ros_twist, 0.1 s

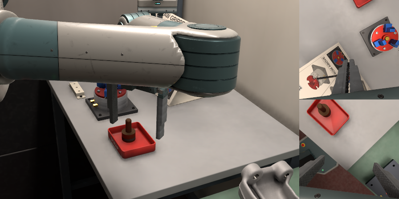R 430 -63 178, 0 0 -100, 74 -67 0, 128. L 576 367 226, 0 -1 -100, -99 14 0, 4. Base. Camera 278 -934 735, 18 86 -48, 98 -20 1

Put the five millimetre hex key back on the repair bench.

right_twist: {linear: {x: 0.000, y: 0.000, z: 0.000}, angular: {x: 0.00, y: 0.00, z: 0.00}}
right_gripper: {position: 0.128}
left_twist: {linear: {x: 0.000, y: 0.000, z: 0.000}, angular: {x: 0.00, y: 0.00, z: 0.00}}
left_gripper: {position: 0.000}
cmd_vel: {linear: {x: -0.004, y: -0.002}, angular: {z: -0.46}}
